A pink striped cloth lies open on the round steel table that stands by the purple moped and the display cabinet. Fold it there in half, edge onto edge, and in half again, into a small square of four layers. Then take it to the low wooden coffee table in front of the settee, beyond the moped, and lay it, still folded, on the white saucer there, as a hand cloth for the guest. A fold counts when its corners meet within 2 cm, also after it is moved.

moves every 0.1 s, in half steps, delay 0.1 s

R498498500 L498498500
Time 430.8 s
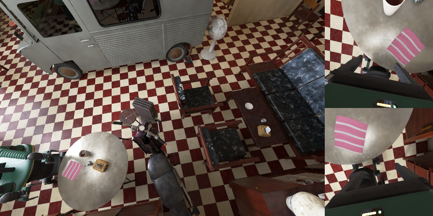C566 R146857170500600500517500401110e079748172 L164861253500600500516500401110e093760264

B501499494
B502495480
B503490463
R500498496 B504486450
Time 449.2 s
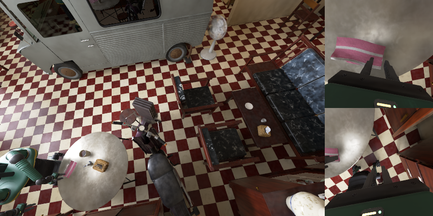C566 R143863135500600500491500400021e079751148 L169900201502600505466505406052e133785251

L516492559496504502540
L514496561498504500537
L510502556498504502500
L504506548498506502500e497498532
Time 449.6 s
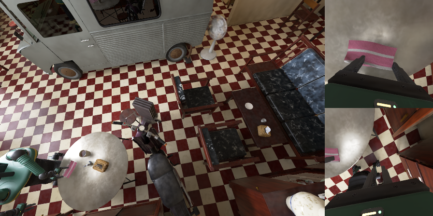C566 R143863135500600500491500400021e079751148 L173899211501600503464503407102e133784259

L499512540498504502500
L491514530498504500500
L483516519498500500500
L480518511498496500500
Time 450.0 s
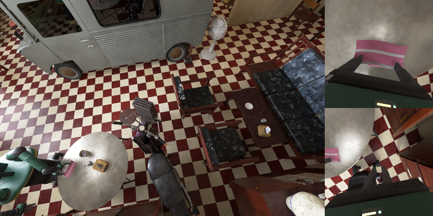C566 R143863135500600500491500400021e079751148 L172902220500600500460500408110e132784265

L478516509500492500500
L474514509500490500500
L476510507500490500500
L480508507500492500500
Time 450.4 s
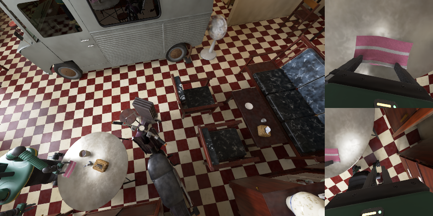C566 R143863135500600500491500400021e079751148 L168906222500600500465500406110e132783266

L484508505500492500500
L488506504500494500500
hold
hold
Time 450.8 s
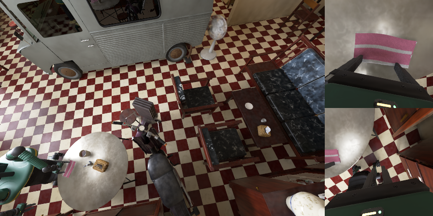C566 R143863135500600500491500400021e079751148 L165908223500600500471500404110e131782265

L498498500
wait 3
L500484498500498500490
L502468492500498500490
L505458480502498500490
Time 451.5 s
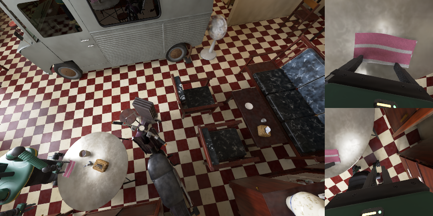C566 R143863135500600500491500400021e079751148 L164907223500600500471500404100e131782265

L505458466502498500460e493486476
L508464450502496498460
R498498500 L512470438504496498460
L512482436504496500470
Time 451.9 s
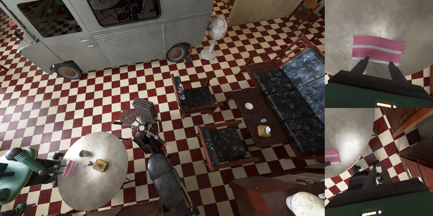C566 R143862135500600500491500400021e079751148 L166899216501600501473501404062e129779261

L510492438502496500500
L508502444502496498500
L504508452502496498500
L501514464502496498500
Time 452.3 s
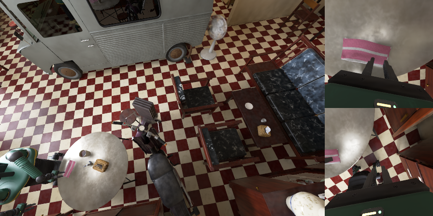C566 R142863135500600500491500400021e079751148 L169898201501600504476504403032e133784250

L499516474
L498510486
hold
L498498502
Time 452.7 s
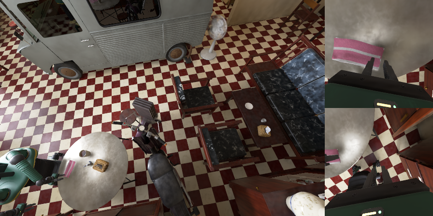C566 R143863135500600500491500400021e079751148 L169901197501600505478505403032e134787246

hold
L498500502
L500512500
L500524500
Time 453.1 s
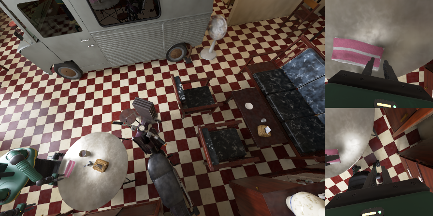C566 R142863135500600500491500400021e079751148 L169901197501600505478505403032e134787246

L500528502500498500500
L500524502
L500518502
L500514502e502508492
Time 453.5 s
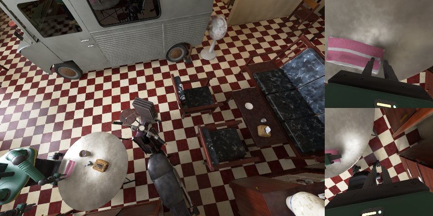C566 R143863135500600500491500400021e079751148 L169907197501600505479505402032e136790245

hold
L498502500
hold
hold
L498502500500500500497
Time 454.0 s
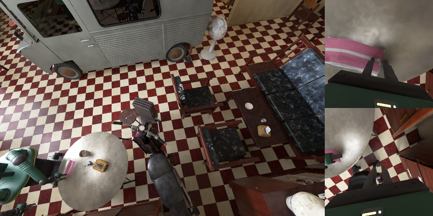C566 R142863135500600500491500400021e079751148 L169909197501600505479505402032e136791244

hold
L500502502500500500497
hold
L500502504500500500497
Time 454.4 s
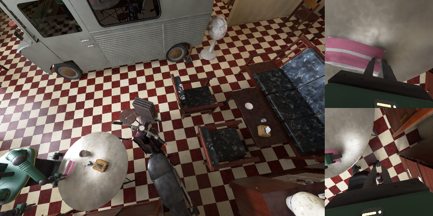C566 R142863135500600500491500400021e079751148 L169909196501600505479505402026e136791244

hold
L498502502500500500497
hold
L498502500500500500497
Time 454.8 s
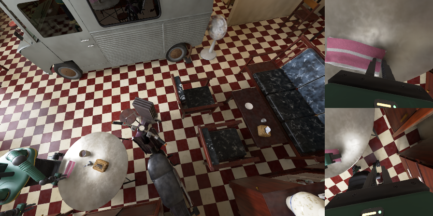C566 R142863135500600500491500400021e079751148 L169909197501600505479505402021e136791244

hold
L498502500498500500497
hold
L498502500500500500497
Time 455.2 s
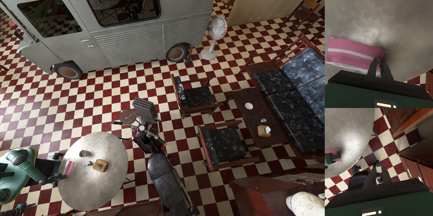C566 R142863135500600500491500400021e079751148 L169909197501600505479505402015e136791244

hold
L498502500500500500497
hold
L498502502498500500497
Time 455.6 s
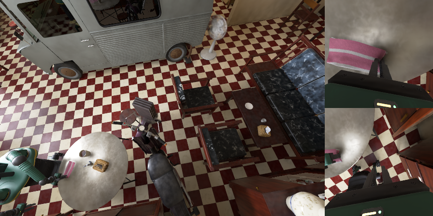C566 R142863135500600500491500400021e079751148 L169909197502600506479506402009e136791244

hold
L498502502500500500497
hold
hold
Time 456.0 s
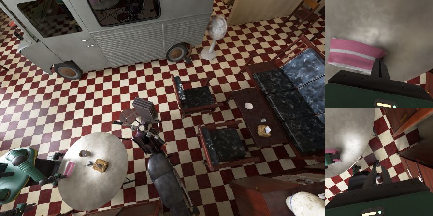C566 R142863135500600500491500400021e079751148 L169908197502600505479506402003e135791244

L498502502500500502508
hold
L498502502498500500508
hold
